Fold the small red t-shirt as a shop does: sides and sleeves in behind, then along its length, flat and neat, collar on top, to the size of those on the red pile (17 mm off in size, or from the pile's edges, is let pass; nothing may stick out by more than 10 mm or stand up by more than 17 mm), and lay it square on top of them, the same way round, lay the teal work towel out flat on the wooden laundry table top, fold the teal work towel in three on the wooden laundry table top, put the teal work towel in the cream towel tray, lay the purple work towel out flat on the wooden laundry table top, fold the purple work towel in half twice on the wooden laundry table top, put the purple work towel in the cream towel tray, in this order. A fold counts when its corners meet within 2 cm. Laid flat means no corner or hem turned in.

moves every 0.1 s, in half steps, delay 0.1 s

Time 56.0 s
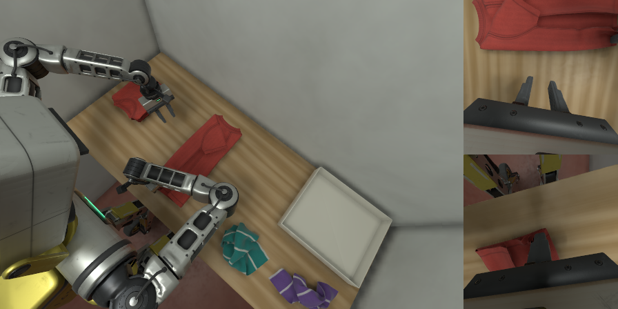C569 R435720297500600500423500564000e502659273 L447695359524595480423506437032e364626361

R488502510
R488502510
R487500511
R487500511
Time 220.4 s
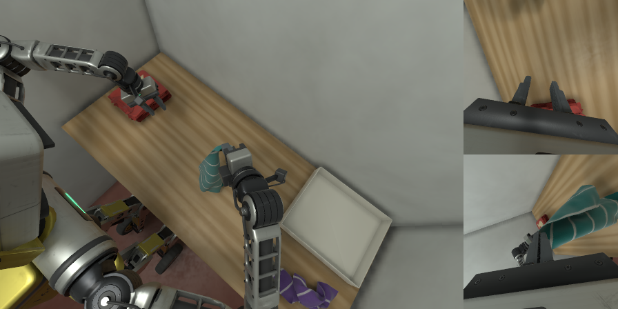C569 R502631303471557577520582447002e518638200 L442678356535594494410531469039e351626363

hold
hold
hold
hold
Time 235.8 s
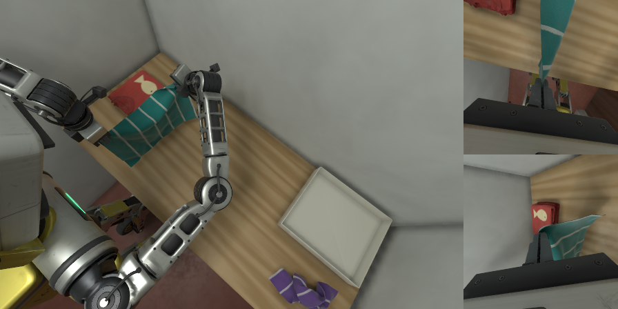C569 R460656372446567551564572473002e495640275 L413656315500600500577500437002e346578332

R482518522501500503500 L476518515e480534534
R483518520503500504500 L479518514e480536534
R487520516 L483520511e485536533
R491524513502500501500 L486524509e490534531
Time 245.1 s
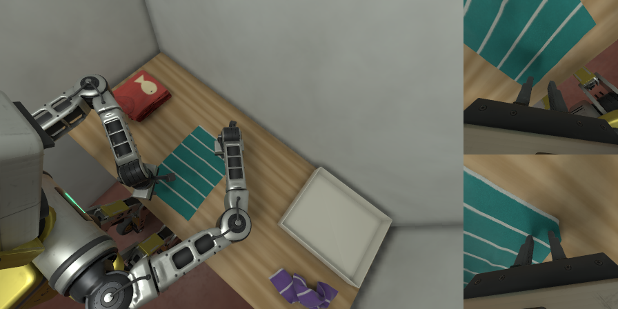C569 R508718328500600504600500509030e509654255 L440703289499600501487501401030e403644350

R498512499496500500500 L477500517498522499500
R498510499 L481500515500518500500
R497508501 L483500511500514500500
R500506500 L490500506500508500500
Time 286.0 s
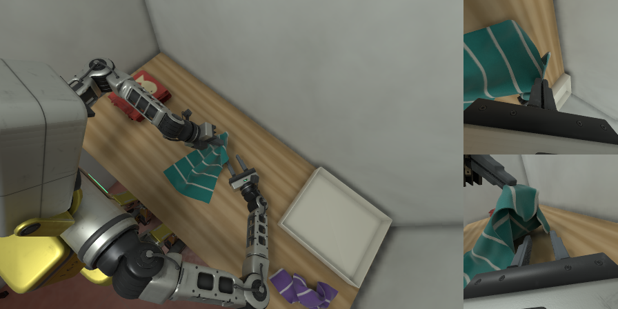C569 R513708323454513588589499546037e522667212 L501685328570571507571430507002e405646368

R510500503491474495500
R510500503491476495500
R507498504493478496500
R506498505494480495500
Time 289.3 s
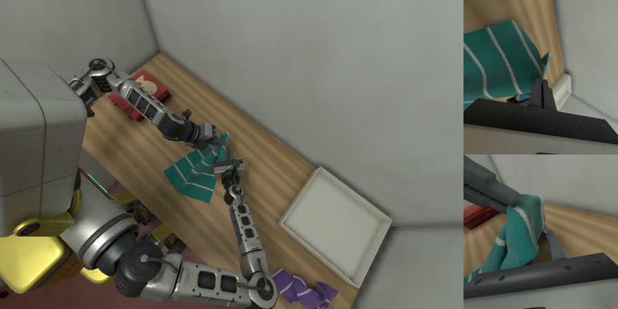C569 R504703332485534593599500516030e525660214 L501685328570571507571430507002e405646368

R500496500500500500497
R500492500
R502494501500500500497
R503498499
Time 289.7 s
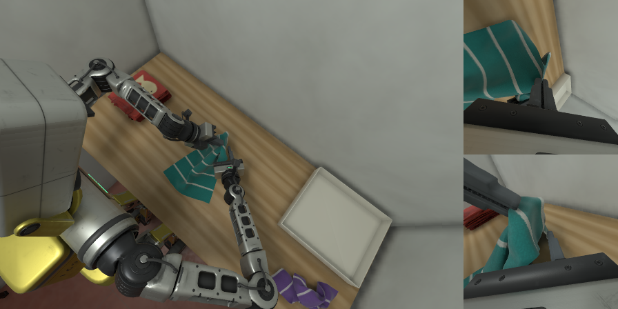C569 R504702332485534593599500516027e525659214 L501685328570571507571430507002e405646368

R503500499500500500497
R502502501
R502504501500500500497
R500506500
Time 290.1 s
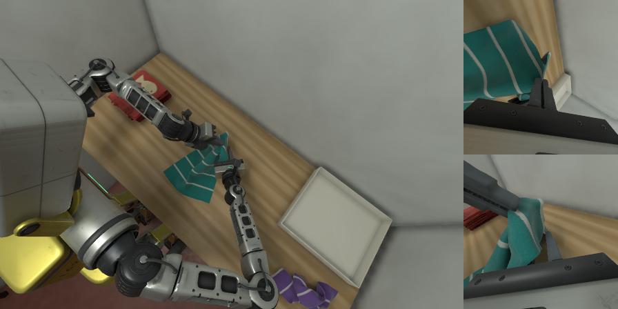C569 R505702332485534593599500516020e526659214 L501685328570571507571430507002e405646368

R500504500500500500497
hold
R500502500500500500497
hold
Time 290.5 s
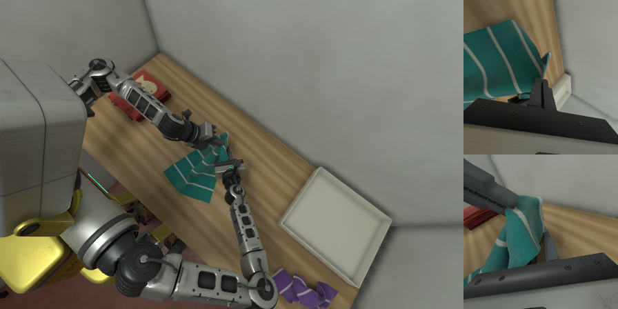C569 R505703332485534593599500516014e525659214 L501685328570571507571430507002e405646368

R500500500500500500497
hold
R500500500500500500497
hold
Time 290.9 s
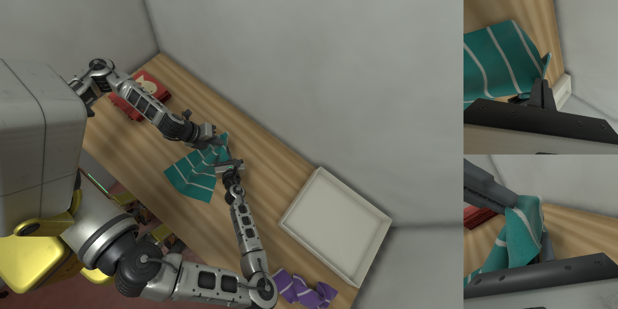C569 R505703332485534593599500516007e525659214 L501685328570571507571430507002e405646368

hold
hold
R500500500501496489500
R500500500503492481500
R500500500504490475500
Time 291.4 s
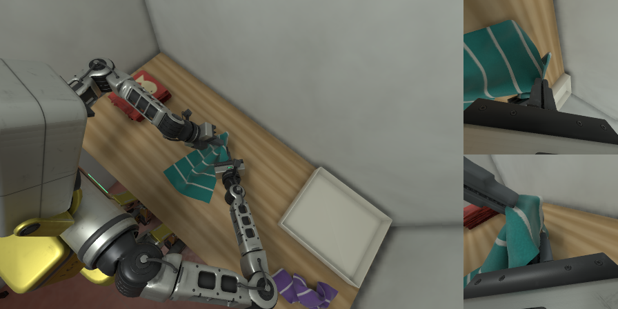C569 R505703332485534593599499517002e525659214 L501685328570571507571430507002e405646368

R502500501506490471500
R502500501505490469500
R500500500506488467500
R500498500506486467500
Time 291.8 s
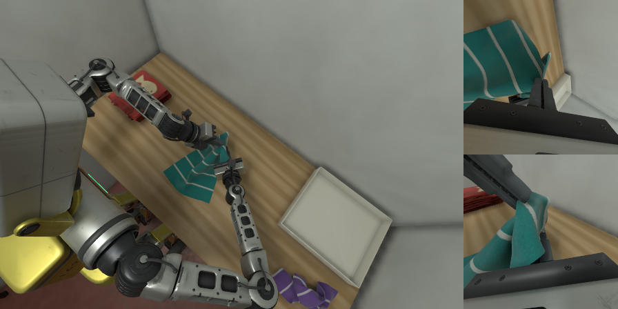C569 R505703332485534593594476524002e526659215 L501685328570571507571430507002e405646368

R502500501504488466500
R502498501505488464500
R499498502507486465500
R500498500506486467500
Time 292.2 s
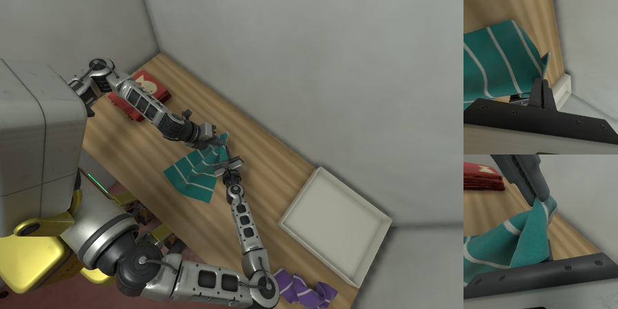C569 R505703332485534593582452531002e526658215 L501685329570571507571430507002e405646368

R502500501506488467500
R501498503504488466500
R499498502504488466500
R499496502506488467500
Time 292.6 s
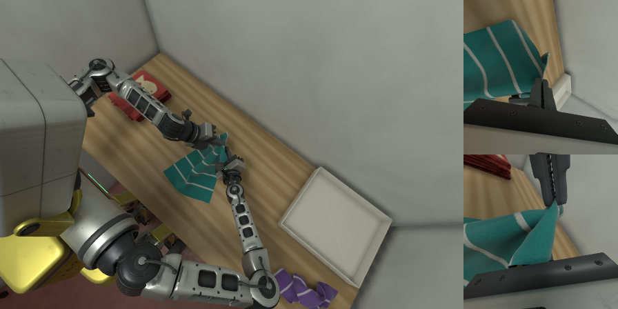C569 R505703332484534593566434535002e526656216 L501685328570571507571430507002e405646368

R500498500506488467500
R500498500505488469500
R497498501505490473500
R497498501505492478500
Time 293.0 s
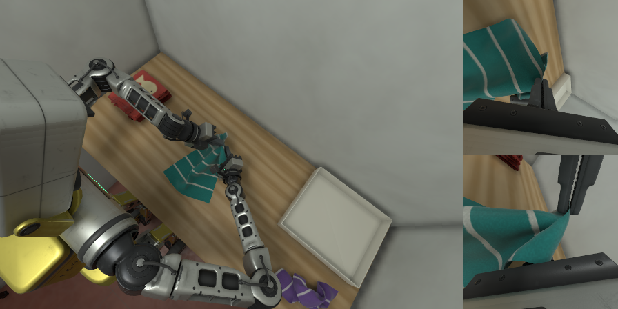C569 R505702332485534593544418537002e527655216 L501685328570571507571430507002e405646368

R499500502502494483500
R500500500500496491500
R500500500499498497507
R500500500500500500500
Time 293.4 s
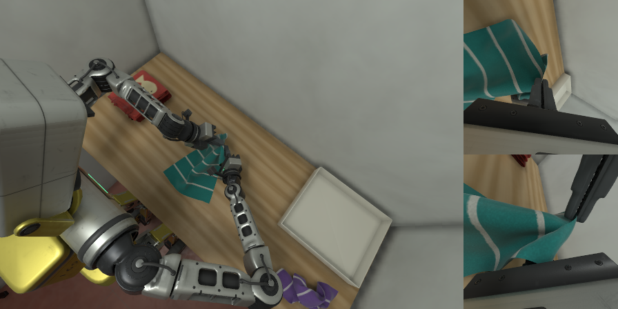C569 R505702333485534593529412537002e527654217 L501685328570571507571430507002e405646368

R500500500
hold
R500500500500500500510
hold
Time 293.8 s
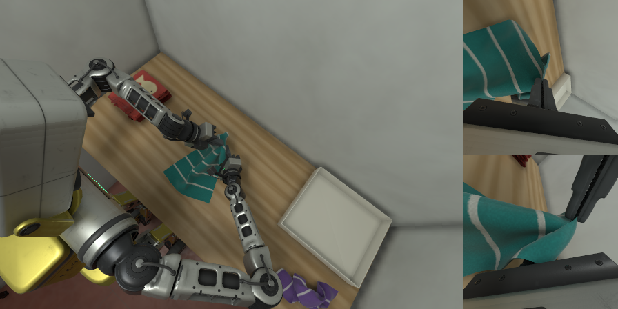C569 R505702333485534593529412537008e527654217 L501685328570571507571430507002e405646368

R502500501500500500504
R506498497
R513498493
R523496490
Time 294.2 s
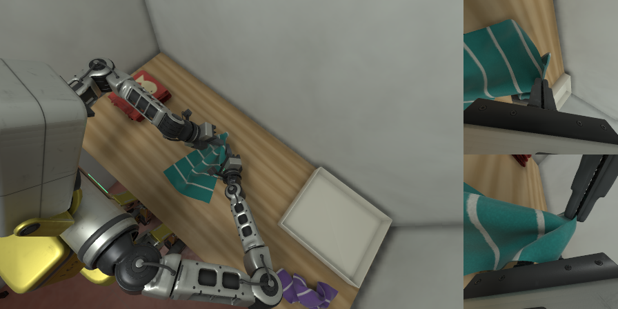C569 R506702332485534593528412537022e527654217 L501685329570571507571430507002e405646368

R533494485
R535492480
R534490477500500500503
R522494484
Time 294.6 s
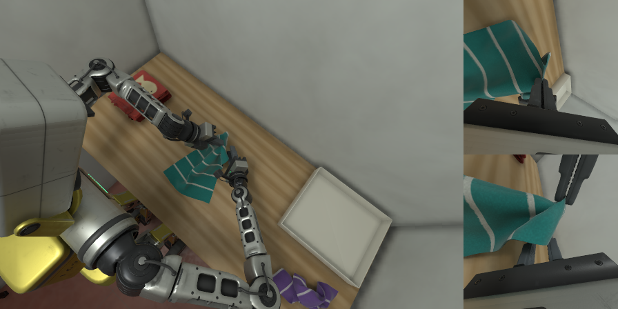C569 R511701330485534593528412537022e526656211 L501685328570571507571430507002e405646368

hold
hold
hold
hold
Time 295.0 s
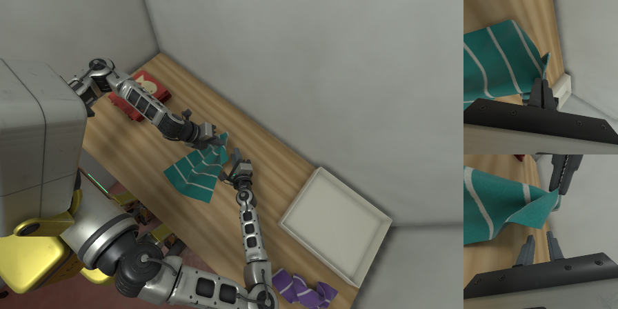C569 R515700327484534593528412538025e524656208 L501685329570571507571430507002e405646368

hold
hold
hold
R502500501498500504500
R503500499495498509500
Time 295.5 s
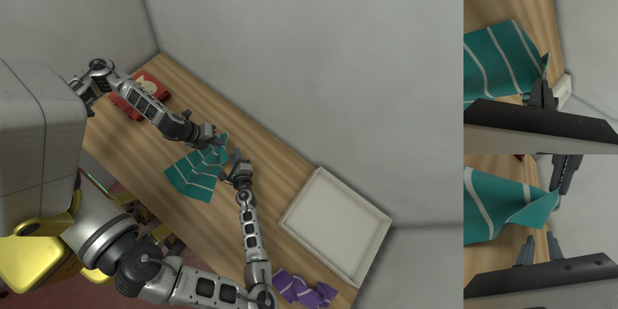C569 R515700327484534593529412538025e524656208 L501685328570571507571430507002e405646368

R503502499495498513500
R503502499494498515500
R503504499492496516500
R504504497491496518500e503494506
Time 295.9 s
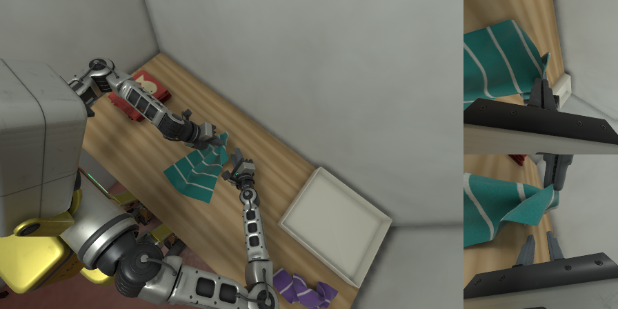C569 R515700327479537591537417542025e525656209 L501685328570571507571430507002e405646368

R504504497492498519500
R505504498492498520500
R505504498491496522500
R505504498490496524500
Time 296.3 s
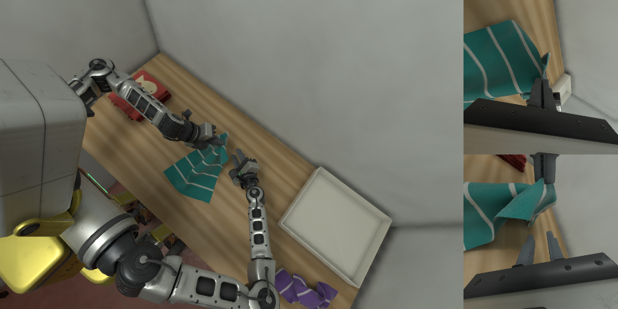C569 R516701327473539588546425547025e525656210 L501685328570571507571430506002e405646368

R506504497490496524500
R506504497488496523503e506492514
R505506498487496525500
R505506498489496526500
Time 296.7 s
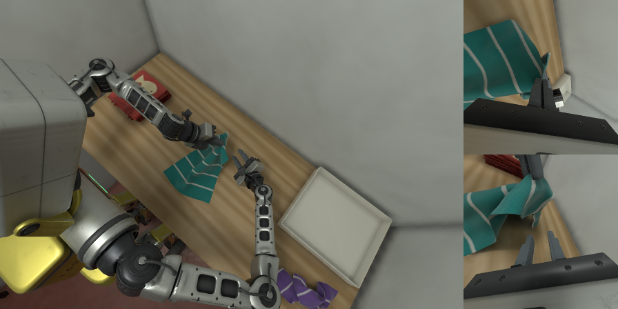C569 R517702326463540584557438555028e526655213 L501685328570571507571430507002e405646368

R506506497489494526500
R506504497489494526500
R505504498489496526500
R505506498489496526500
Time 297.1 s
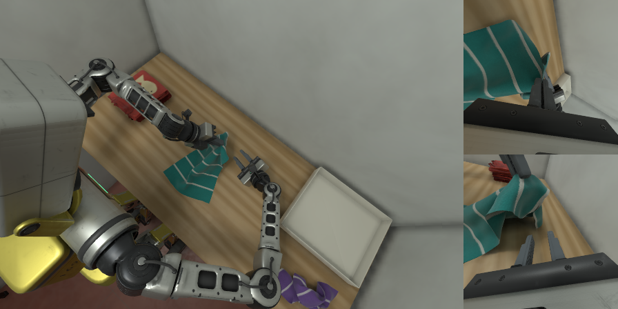C569 R519703325451538578566458562028e527656217 L501685328570571507571430507002e405646368

R506506497488496523500
R505506498489496521500
R505504498491496522500
R504504497491496522500
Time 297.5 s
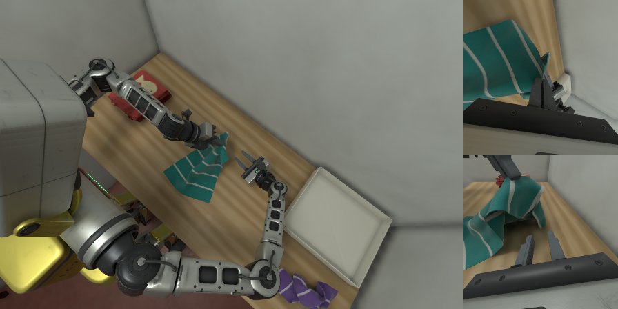C569 R520704325443536574569473567028e527658222 L501685328570571507571430507002e405646368

R504504497490498519500
R503504499491498518500
R504504500493498517500
R504504497494496515503
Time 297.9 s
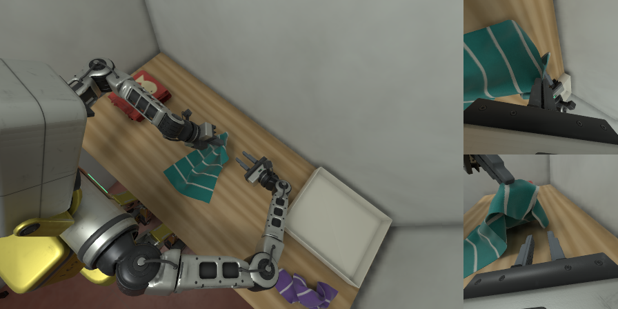C569 R521705325436531570571489570028e527660226 L501685328570571507571430507002e405646368

R504502497493498512500
R503502499494498511500
hold
hold
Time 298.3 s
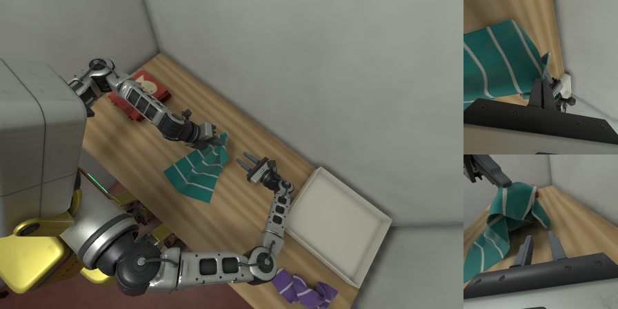C569 R522705324431528567570500571031e527661229 L501685328570571507571430507002e405646368

hold
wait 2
R503500499498500499500 L502500496501500498500
R507498499496498498500 L502502492
R511496501496496498500 L504504488499500497500
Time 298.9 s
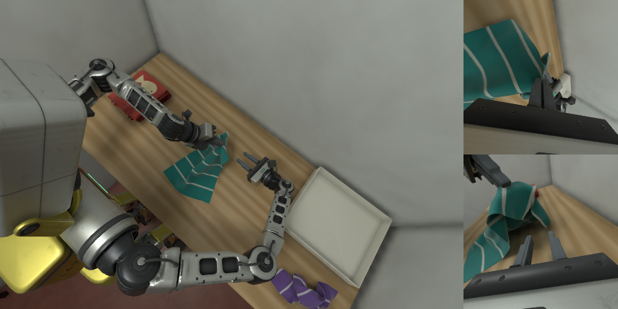C569 R522706324431528567570500572031e527661230 L501685328570571507571429506002e405646368

R512496502495496497500 L505502487
R515496501495496497500 L506502485500500496500
R516496499493496496500 L506504485
R515496501493496496500 L507506483500500496500
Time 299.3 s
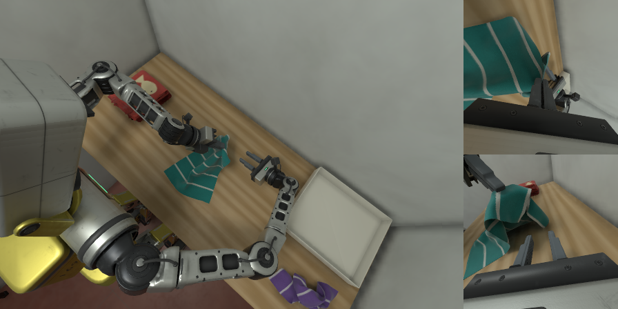C569 R525705324430532564568502574031e527660233 L502685325572569507569428507002e406647367

R518496500493496496500 L507504483
R520496501493494496500 L508504481500500496500
R518496500493494496500 L508504481
R518496500494494495500 L507504483500500496500
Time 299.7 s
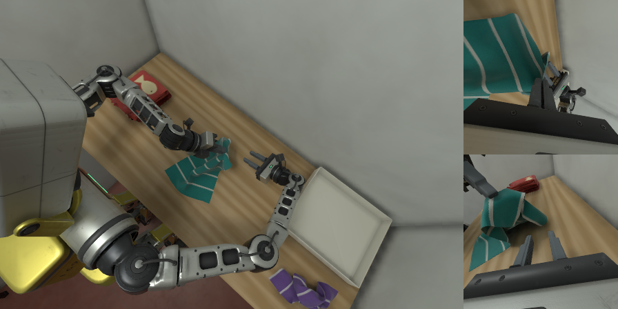C569 R529704324428537559565504576031e527659237 L504686321574567507567426506002e409649365

R518496500494494495500 L507504483
R517496502493496496500 L507504483
R517496502493496496500 L507504486502500496500
R515496501493496496500 L506504485500500496500
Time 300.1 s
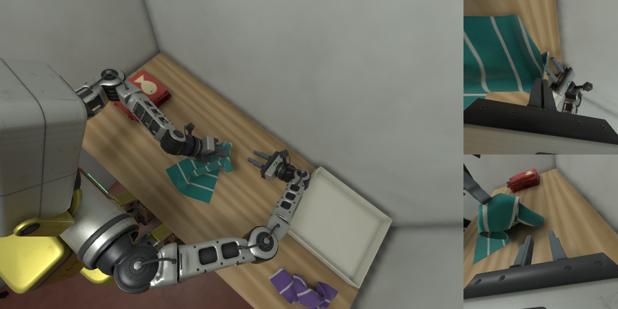C569 R533703325428543554562506578031e527657243 L505687318575566507566425506002e411651363

R512494499495496497500 L505502487
R510496498496496498500 L504500488499500497500
R509498500496498498500 L505502491
hold
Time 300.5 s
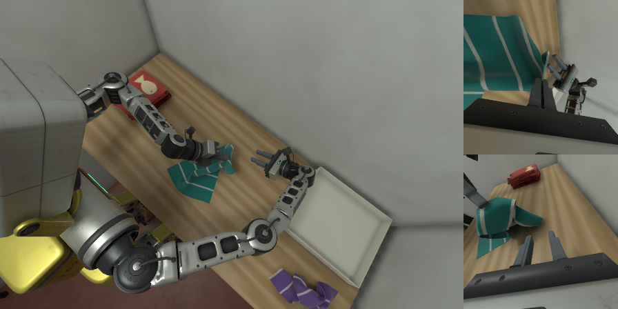C569 R535702324427546551560507580031e527656247 L506688315576564507564423506002e413653362

hold
hold
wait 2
R497502494502504501500
R492504485504508500500
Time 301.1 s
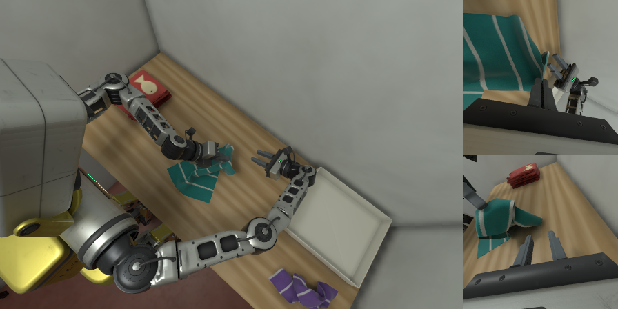C569 R536702325427547550560508580031e526656248 L507688315577564507564423507002e413653361

R489504478504510500500
R487504477505512503500e507492436
R485504476505516503500
R484504474508518502500
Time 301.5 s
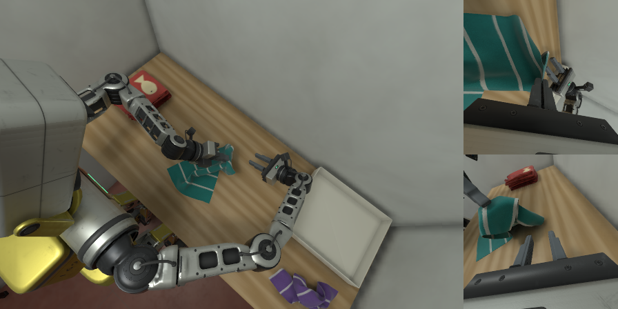C569 R534703321430545556565506576031e528655236 L507688315577564507564423506002e413653361

R481504472508518502500
R481504472508518502500
R482506475508520502500
R481506476510522503500
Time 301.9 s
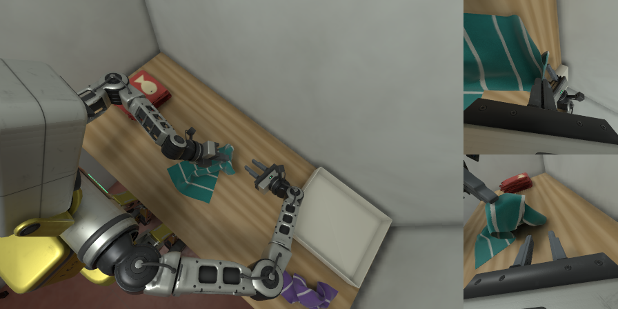C569 R530704316438541567574503567031e528654221 L507688315577564507564423507002e413653361

R482506479510522503500
R485506481510522503500
R483506484510522503500
R481508490510522503500
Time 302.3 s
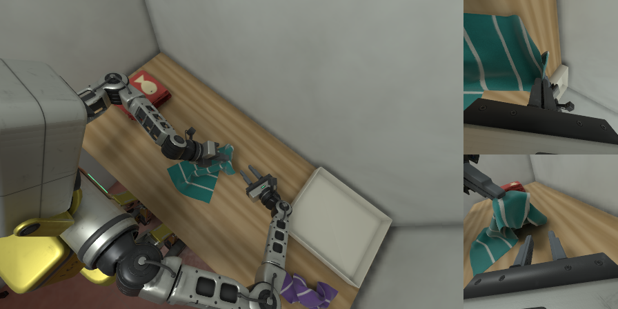C569 R526705311449535579584500554031e525654208 L507688315577564507564423507002e413653361

R479506493509520505500
R479506498507520504500
R478506500507520504500
R478506502507518504500
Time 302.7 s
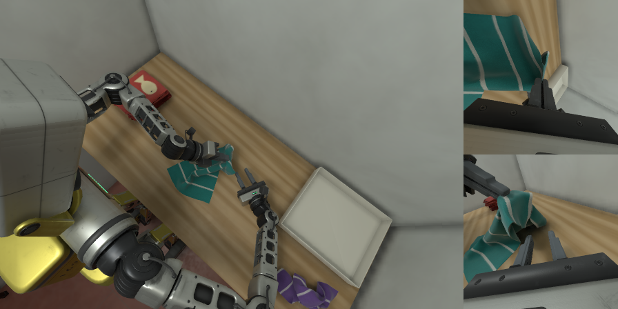C569 R522706309462528588592499540031e522654201 L507688315577564507564423507002e413653361

R480504503506516501500
R481504506506514501500
R484504505505512503500
R488504505504510502500
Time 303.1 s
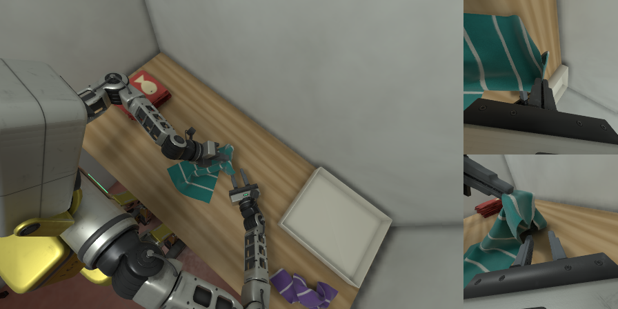C569 R517708309475522594597499526031e520656198 L507688315577564507564423507002e413653361

R494502503
hold
hold
hold
R496500503500502500500
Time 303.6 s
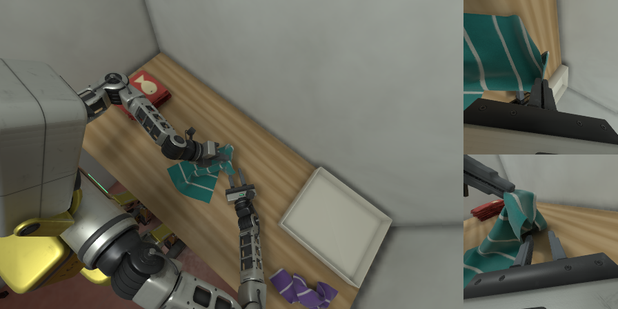C569 R515708310479521595598500522031e519658197 L507688315577564507564423507002e413653361

R492500507500504500497
R489500512
R490498515500504500500
R489496517500506500500
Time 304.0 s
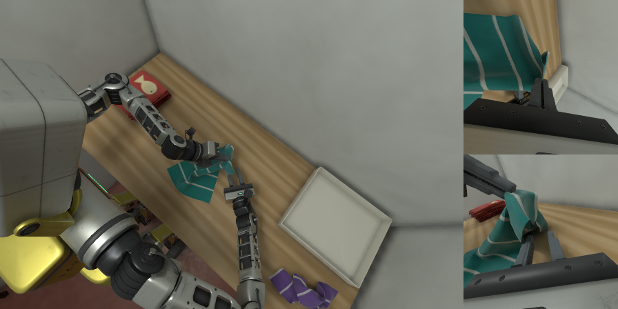C569 R514708311480521596598500520028e519659198 L507688315577564507564423507002e413653361

R488498514499506502500
R491494513
R493492514
R496486516
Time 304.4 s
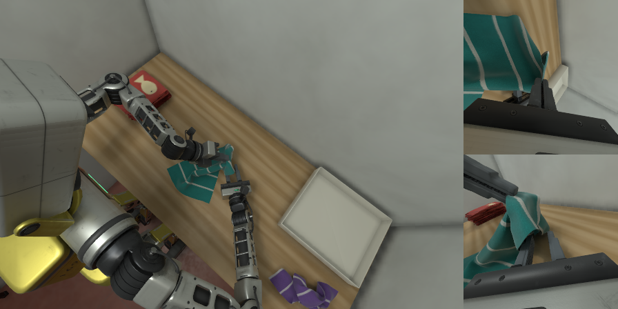C569 R511707315484521596599500517028e518662198 L507688315577564507564423507002e413653361

R498486512
R500486509
R501488507
R500494504
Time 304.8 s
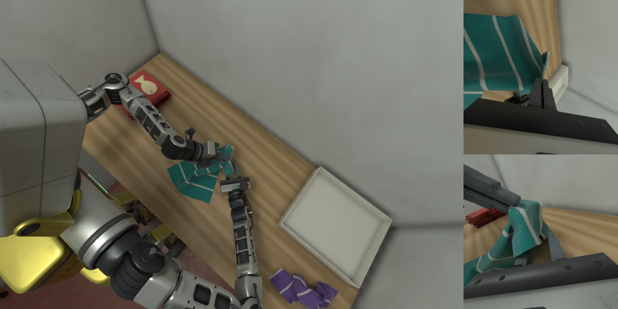C569 R511705317484521596599500517028e519662199 L507688315577564507564423507002e413653361

hold
hold
R500500500501500498495
hold
